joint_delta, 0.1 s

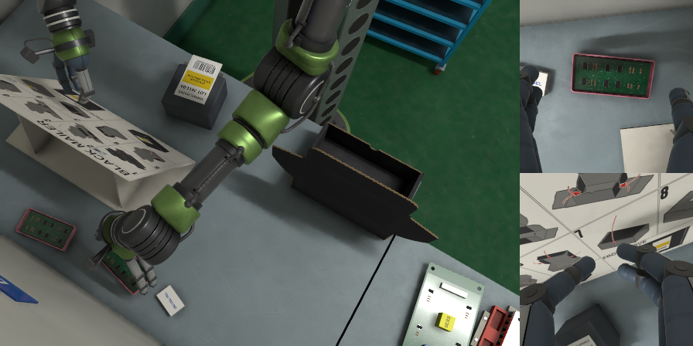R joints -8 -4 110 46 -81 92, 505 -70 984, 35 15 -93, 4 -99 -14, 22, tips 0 -20 145, 12 19 147, -12 19 146. L joints 10 15 72 41 -73 74, 632 247 878, 33 8 -94, 16 -99 -3, 126, tips 0 75 145, 12 -74 147, -12 -74 147. Torso joints 759. Base. Camera 500 511 1812, -21 -24 -95, -79 62 1

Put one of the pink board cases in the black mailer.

R500499502500500500501t500500500i500500500m500500500 L496511478501514497500t500500500i500500500m500501499 B500500500
